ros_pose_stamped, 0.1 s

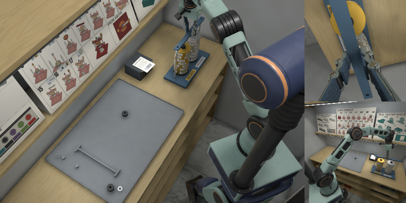R 686 -35 263, 10 -14 -99, 81 59 0, 23. Base. Camera -323 571 1252, 55 -22 -81, -37 -93 0
pose: {position: {x: 0.6861, y: -0.0351, z: 0.2627}, orientation: {x: 0.453, y: 0.887, z: -0.041, w: 0.075}}
gripper: {position: 0.0232}
base: {forward: 0.0000, left: 0.0000, turn_left: 0.000}

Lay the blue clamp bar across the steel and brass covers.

pose: {position: {x: 0.6878, y: -0.0337, z: 0.2597}, orientation: {x: 0.453, y: 0.887, z: -0.040, w: 0.078}}
gripper: {position: 0.0156}
base: {forward: -0.0001, left: -0.0002, turn_left: 0.000}
